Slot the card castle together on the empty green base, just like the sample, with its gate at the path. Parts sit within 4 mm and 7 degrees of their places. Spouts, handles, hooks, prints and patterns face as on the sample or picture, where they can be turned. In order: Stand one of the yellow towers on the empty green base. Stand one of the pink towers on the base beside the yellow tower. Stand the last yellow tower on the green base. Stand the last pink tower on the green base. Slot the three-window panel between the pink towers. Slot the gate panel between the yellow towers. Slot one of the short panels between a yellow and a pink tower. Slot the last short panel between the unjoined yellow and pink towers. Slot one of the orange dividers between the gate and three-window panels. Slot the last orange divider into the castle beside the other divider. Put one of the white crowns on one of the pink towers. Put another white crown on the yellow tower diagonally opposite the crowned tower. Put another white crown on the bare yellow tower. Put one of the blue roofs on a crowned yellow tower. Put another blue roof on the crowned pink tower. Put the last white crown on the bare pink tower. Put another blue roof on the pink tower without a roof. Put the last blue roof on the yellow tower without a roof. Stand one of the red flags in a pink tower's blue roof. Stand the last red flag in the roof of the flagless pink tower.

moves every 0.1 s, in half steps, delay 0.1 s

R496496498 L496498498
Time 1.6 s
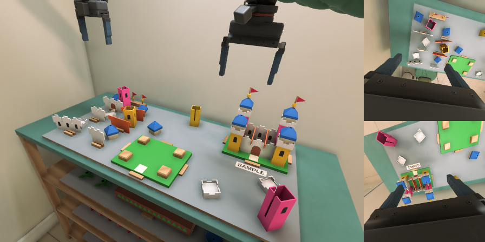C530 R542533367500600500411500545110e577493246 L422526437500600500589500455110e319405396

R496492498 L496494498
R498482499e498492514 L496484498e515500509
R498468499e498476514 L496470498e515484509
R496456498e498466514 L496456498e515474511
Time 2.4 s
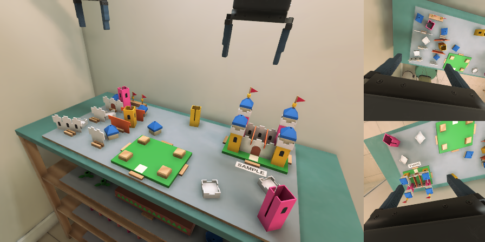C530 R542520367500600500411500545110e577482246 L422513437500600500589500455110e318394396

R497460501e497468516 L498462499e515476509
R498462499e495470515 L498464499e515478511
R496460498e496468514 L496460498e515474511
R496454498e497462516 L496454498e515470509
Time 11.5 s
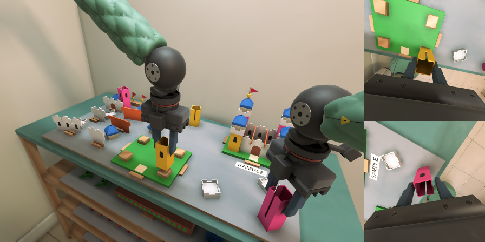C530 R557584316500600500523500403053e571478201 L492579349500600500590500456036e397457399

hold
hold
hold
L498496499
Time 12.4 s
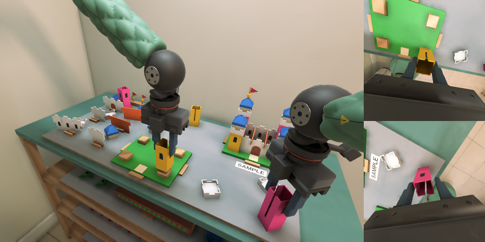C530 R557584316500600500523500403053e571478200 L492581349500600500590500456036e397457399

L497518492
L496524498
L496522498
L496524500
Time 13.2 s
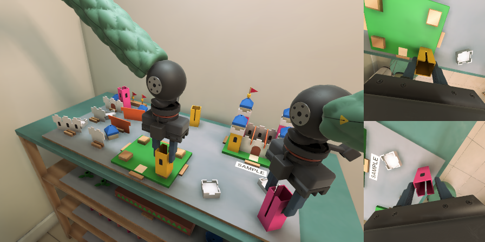C530 R557584316500600500523500403053e571478201 L492586348498600498590501456037e398462398

hold
L496504498
L496500498
hold
hold
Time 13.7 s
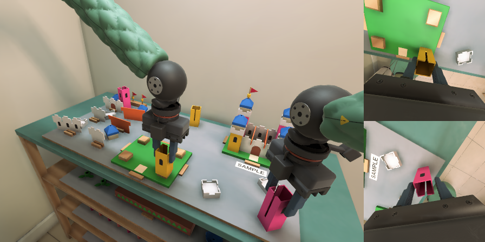C530 R557585316500600500523500403053e571478201 L492586348498600498590501456037e398462398

hold
L496498498
hold
hold
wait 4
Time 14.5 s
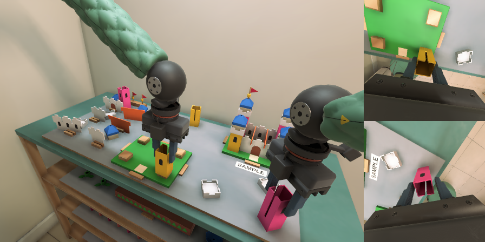C530 R557584316500600500523500403053e571478200 L492586348499600498590501456037e398462398

hold
L496498498498500499505
hold
hold
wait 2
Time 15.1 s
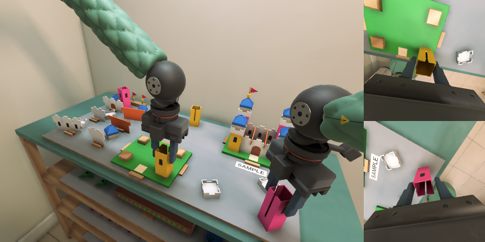C530 R557584316500600500523500403053e571478200 L492586348499600498590500456042e397463398

hold
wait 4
L496486498e511498494
L496472498e510486498
L498460499
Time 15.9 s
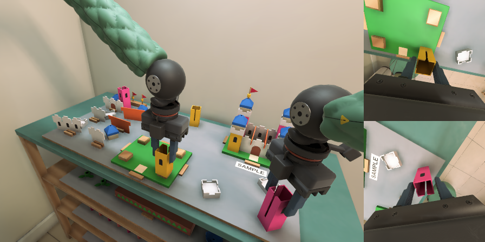C530 R557584316500600500523500403053e571478200 L492584348499600498590500456042e397462398

L498456499
L500460500504500500500
L504474497507500499500
L512486493
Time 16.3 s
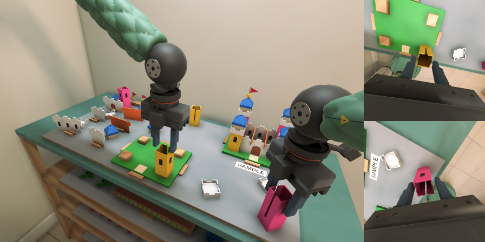C530 R557584316500600500523500403053e571478200 L492577348499600499590501456042e397456399

L518494491
L513500491
L507502494
hold
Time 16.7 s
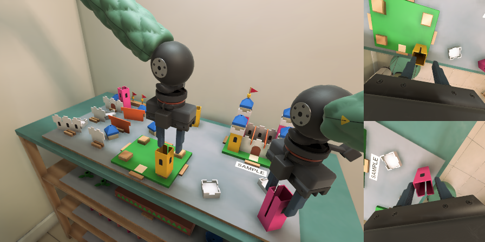C530 R557584316500600500523500403053e571478200 L496576347499600501590501456042e400456398

hold
hold
L496496498502500501472
Le515502492
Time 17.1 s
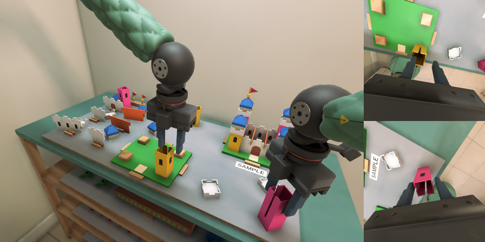C530 R557584316500600500523500403053e571478201 L496576347499600501590501456042e400456397

L499498497
hold
hold
hold
hold
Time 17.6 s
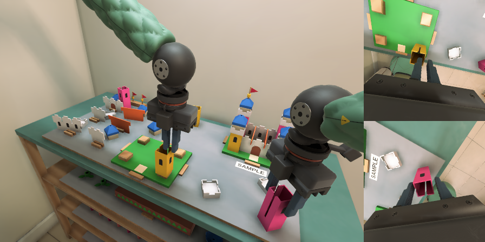C530 R557584316500600500523500403053e571478200 L496576346499600501590502456014e401455397

hold
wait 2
L498500499
L498506499501502498500
L496516498
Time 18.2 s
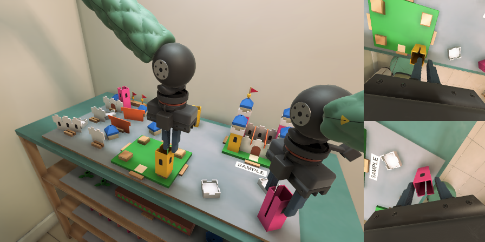C530 R557584316500600500523500403053e571478200 L496576346499600501590502456014e401455397

L496524500
L498526499
L498522499
L496512498
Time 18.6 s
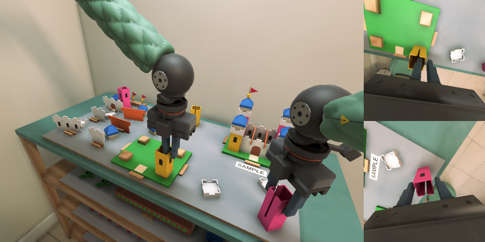C530 R557584316500600500523500403053e571478200 L496581346499600502590501455014e402459396

L496502498
hold
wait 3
L498496499500500500486
hold
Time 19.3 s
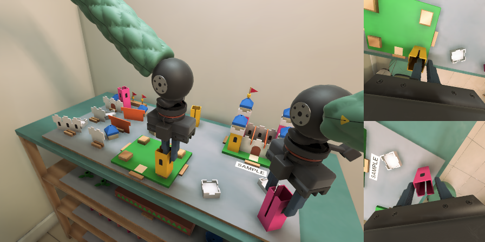C530 R557584316500600500523500403053e571478200 L496584346499600502590501455014e402460396

hold
L496498500
hold
hold
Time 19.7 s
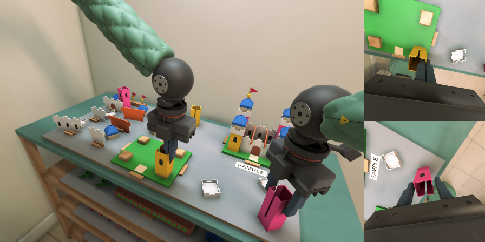C530 R557584316500600500523500403053e571478200 L496583346499600502590502455001e402460396

hold
L496500500498500499500
L496502500e504508495
L496506500
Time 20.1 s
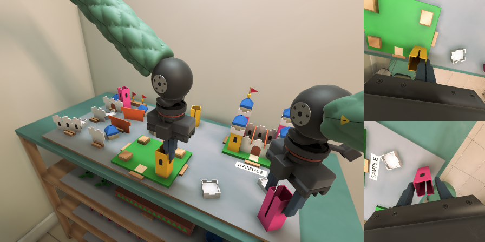C530 R557584316500600500523500403053e571478200 L496584347500600501590500456001e401461396

L496506500
L496506500500498500500
L496506500
L496506500
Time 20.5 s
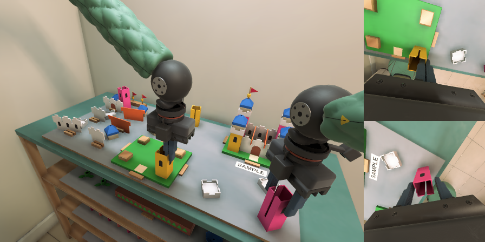C530 R557584316500600500523500403053e571478201 L496585347500600501590500456001e401461396

L496508500
L496506498
L496506498
L496506500
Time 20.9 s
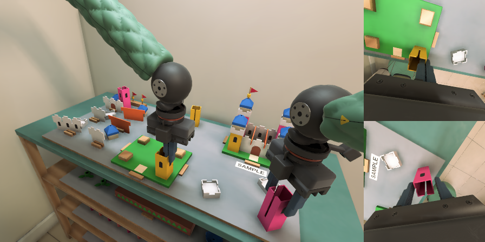C530 R557584316500600500523500403053e571478201 L496586347500600500590500456001e401462396

L496508500
L496510500
L496512500
hold
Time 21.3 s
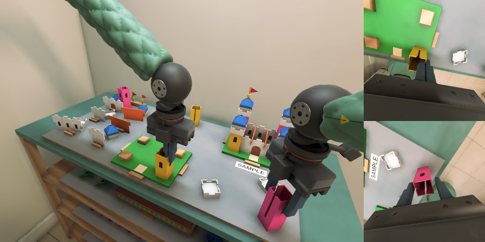C530 R557584316500600500523500403053e571478201 L496586347500600501590500456001e401462396

hold
R498496499501500498484 L496506500500500500513
R498496499 L496502500
hold
L496500498
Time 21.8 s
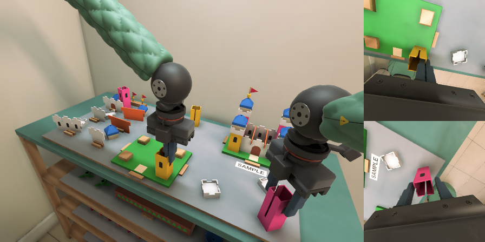C530 R557585316500600500523500403047e571478201 L496586347500600501590500456004e401462396

hold
hold
R496496498
hold
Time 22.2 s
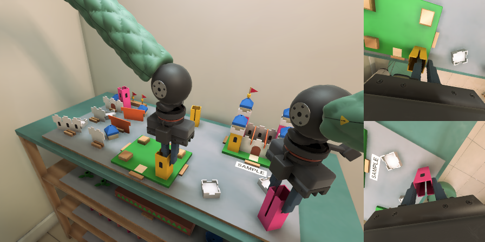C530 R557584316500600500523500403038e571477200 L496587347500600501590500456014e401463396

hold
R494482504 L497482501500500500516
R486466511500496500500 L497464501e506480501
R462456533501484498500 L496442500
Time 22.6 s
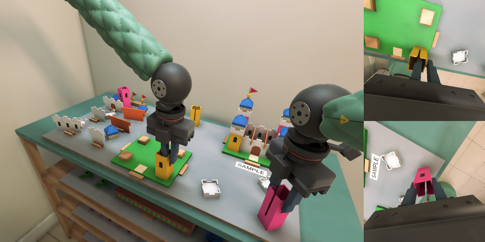C530 R557584316500600500523500403038e572477200 L496586347500600501590500456014e401462396

R435456558501472498500 L494428504
R416462580498462499500 L481434526500502500500
R407472591498458499500e492550602 L467446557500504500500e460464523
R401478597500456500500e488548611 L451460585500508500500e442468530
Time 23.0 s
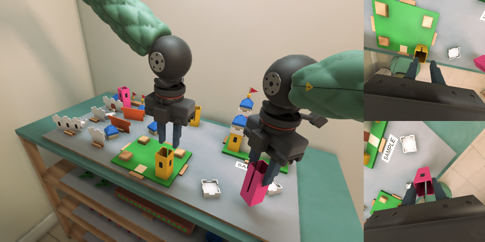C530 R545575328501600501542500409038e571482210 L494572349500600501590500456030e397452400

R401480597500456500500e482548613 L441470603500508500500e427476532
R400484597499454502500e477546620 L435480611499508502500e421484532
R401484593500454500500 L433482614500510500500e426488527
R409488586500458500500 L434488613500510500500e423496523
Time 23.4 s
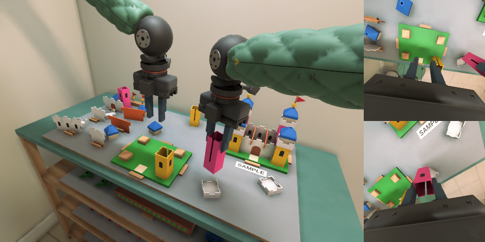C530 R526572347501600500567500426038e568491234 L484566368500600501587500451030e380444408

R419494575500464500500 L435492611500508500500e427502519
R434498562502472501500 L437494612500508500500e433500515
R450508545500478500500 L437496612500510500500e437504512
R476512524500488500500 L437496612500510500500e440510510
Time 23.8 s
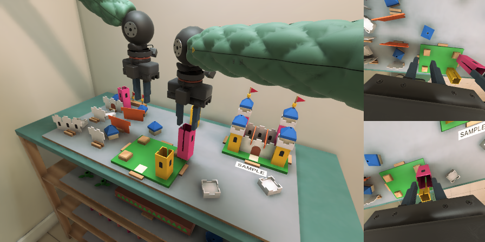C530 R506570367500600500587500451037e562497255 L468564397500600500583500444030e362441413

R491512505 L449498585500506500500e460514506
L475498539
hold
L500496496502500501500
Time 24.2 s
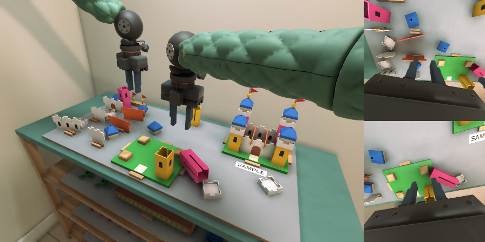C530 R502573370500600500590500456037e560499259 L458564415500600499580499440030e350441414

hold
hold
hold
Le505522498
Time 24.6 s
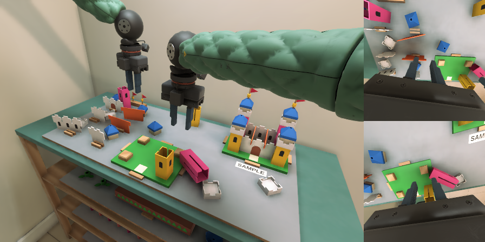C530 R503573370500600500590500456037e560499259 L459564414500600500580500440030e351441414

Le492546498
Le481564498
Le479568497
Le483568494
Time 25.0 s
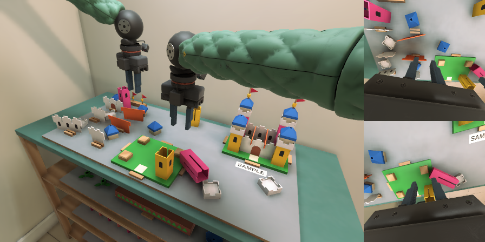C530 R502573370500600500590500456037e560499259 L458564414500600500580500440030e347447414

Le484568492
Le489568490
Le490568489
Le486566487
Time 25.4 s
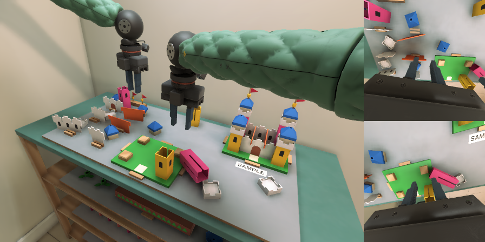C530 R503573370500600500590500456037e560499259 L459564414500600500580500440030e341460413

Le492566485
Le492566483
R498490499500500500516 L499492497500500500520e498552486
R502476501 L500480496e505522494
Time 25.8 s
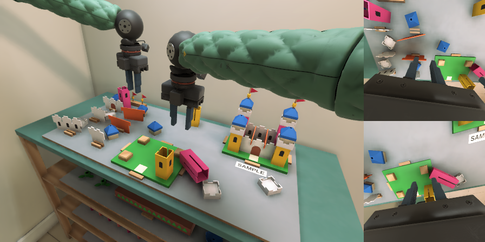C530 R503573370500600500590500456037e560499259 L459564414500600500580500440030e337473410

R519458507 L504470491502498501500
R553446518 L515470476505494503500
R585440531 L530476459510486502500
R609442540 L542486443515478505500
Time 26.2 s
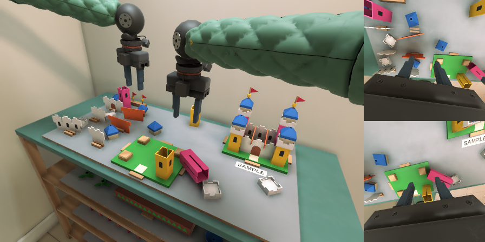C530 R508566372500600500590500456053e562495258 L460559412499600502581502442050e337474410

R617452542 L551496433519472507500
R614460540 L555504431519470507500e595514487
R598470535 L555510429520470505500e602516481
R575484528 L555512429522470504500e605522474
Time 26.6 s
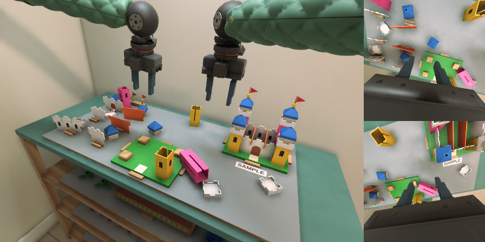C530 R533555381500600500590500456053e566487259 L471559398493599513591512460050e353476408

R550496521 L554516426523470502500e606526468
R521510508 L555518424523472502500e612514464
R503514499 L555520424524472500500e613514458
R496510498 L558520423525472498500e610528448
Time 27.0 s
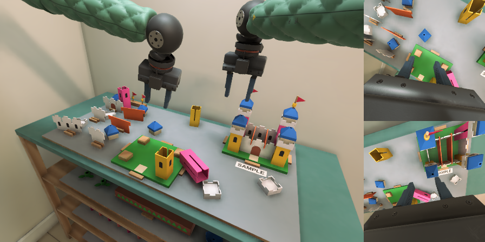C530 R546555386500600500590500456053e566486261 L484563383486595528597519484050e374479403

L555524424525472498500e605536441
R496498500 L554524428523474498500e601538435
L556526427524474496500e601540426
L555528429527474495500e597540420
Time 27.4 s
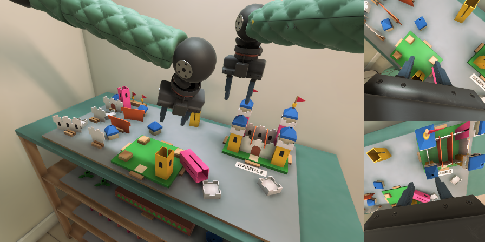C530 R546557386500600500590500456053e565486261 L498568366479589541598519509050e397485391

L553528430527476495500e595538414
L554530428527476495500e592538406
R498496499 L551530433526476492500e588536402
L547536438526480492500
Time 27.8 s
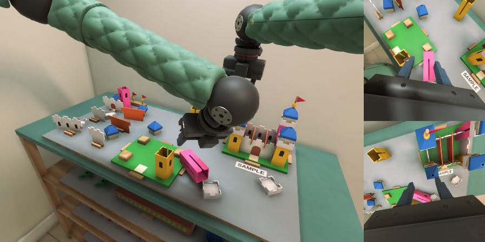C530 R546557386500600500590500456053e565486261 L511575351472580554594512531050e417493373

L539536450523484493500
L529538463516488494500
L515534478509494495500e524536440
L503526493
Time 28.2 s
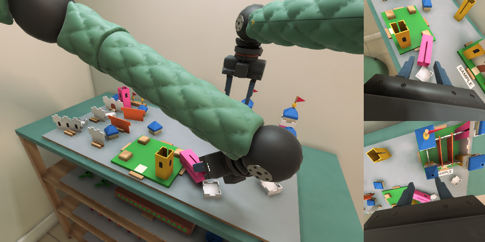C530 R546557386500600500590500456053e565486262 L520584339468571562589501545050e429500355

L498518499
L496506500
hold
hold
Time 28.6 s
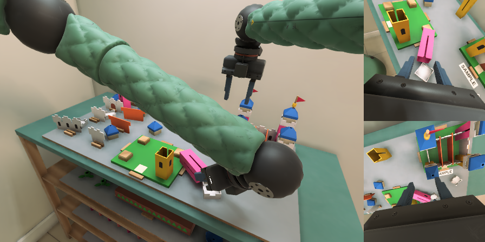C530 R546557386500600500590500456053e565486262 L521589339468571563589500546050e430504352

hold
hold
hold
hold
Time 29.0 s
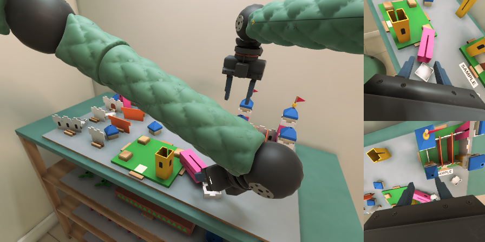C530 R546557386500600500590500456053e565486261 L521589339468571563589500545050e430504352

hold
hold
R496496500
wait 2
R496496498
hold
L495500502
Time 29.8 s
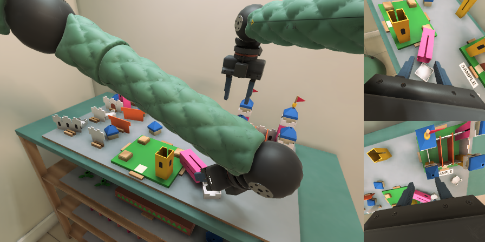C530 R546557386500600500590500456053e565486262 L521589339468571563589500545050e430504352

L491508509
L487516518
L485524524
L485524524
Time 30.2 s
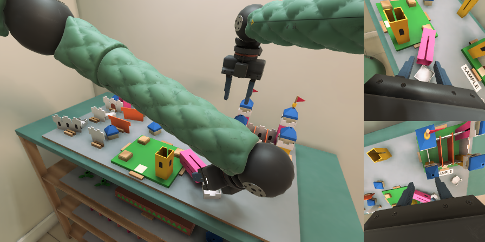C530 R546557386500600500590500456053e565486262 L519592342468571563589500545050e428505353

L487518518
L490510511
L494504504
hold
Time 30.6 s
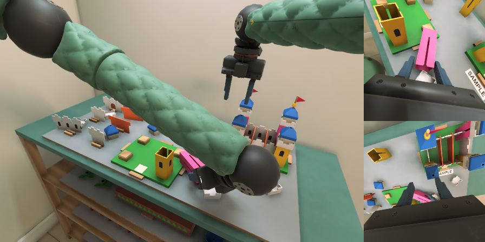C530 R546557386500600500590500456053e565486262 L517596345468571563589500545050e426507354

hold
L497496496500500500486
hold
hold
hold
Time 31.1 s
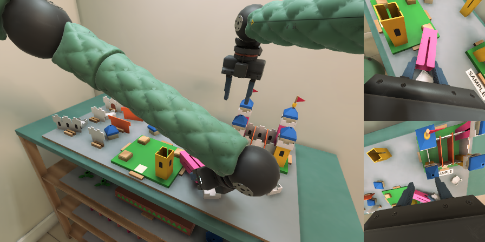C530 R546557386500600500590500456053e565486262 L517596345468571563589500545038e426507353

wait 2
L497480501e511490496
L496462500e507482508
L494444504497498496500e499476522
L491434509495498491500e488476534
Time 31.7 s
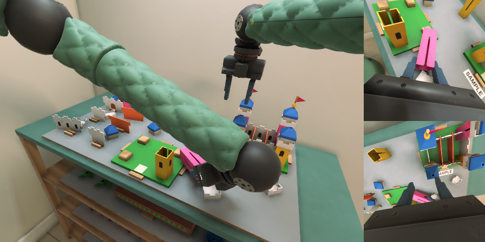C530 R546557386500600500590500456053e565486262 L517593345468571563589500545038e426505356

L489434515489496482500e468480549
L487438518481492474500e451488559
L485446522478490467500e440496558
L487454523476490467500e433504553
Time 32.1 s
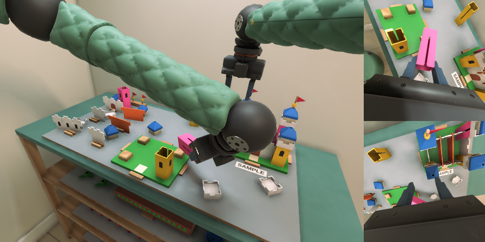C530 R546557386500600500590500456053e565486262 L515579348476580555587492549038e417500368

L488460521476488467500e432510546
L486466520477488469500
L486470520476488471500
L485472522472488469500
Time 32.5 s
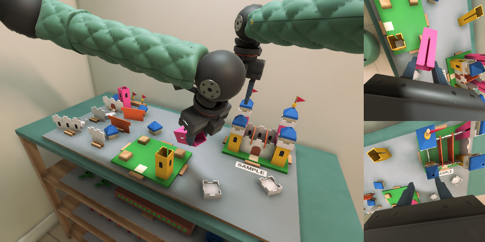C530 R546557386500600500590500456053e565486261 L513570353494592538579481558038e401501380

L486476520474488470500e428524522
L485476522474488470500e432522519
L486478520472488471500e431528512
L486480520471488473500e433532506
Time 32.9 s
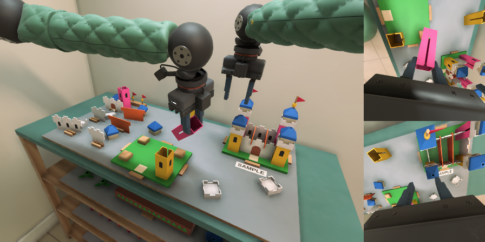C530 R546557386500600500590500456053e565486261 L511566357511597521569477568038e382507386

L486480520471488473500e434534500
L487484523471488473500e434536495
L486488520468488474500e438536491
L486490520467490476500
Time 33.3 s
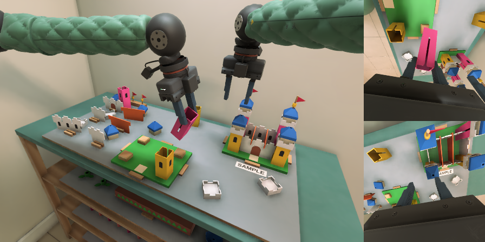C530 R546557386500600500590500456053e565486261 L508561363533595499556481580038e366514387

L486494520467490476500
L487502518468490478500
L488512516472492480500
L490518513476492485500
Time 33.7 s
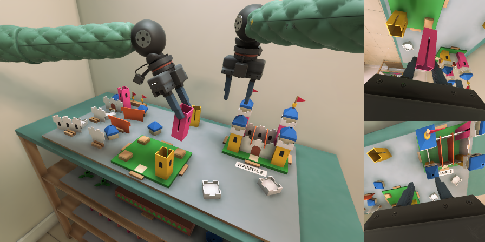C530 R546557386500600500590500456053e565486261 L506561367548586482548492587038e352522384

L491532509485496491500
L493542506494498495500e498516486
L495538502
L497522501
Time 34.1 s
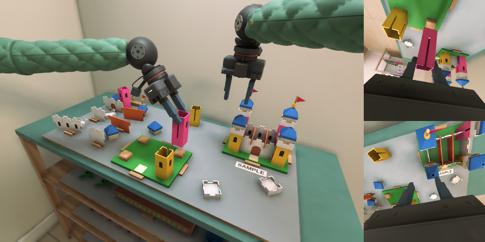C530 R546557386500600500590500456053e565486261 L504568370557577472544501590038e346528380

L496510498
L496502498
hold
hold
